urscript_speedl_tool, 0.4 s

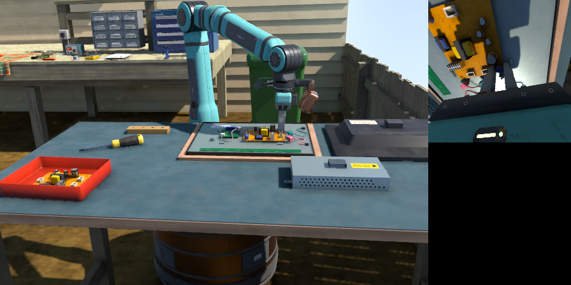R 208 408 1283, -3 100 1, 14 0 99, 18. Base. Camera 1296, -1 33 94, 100 4 0

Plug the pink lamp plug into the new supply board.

speedl(in_tool([0.001, -0.008, -0.095, 0.00, -0.01, -0.06]), a=5)
rq_move(213)
set_base([0.000, 0.000, 0.000])
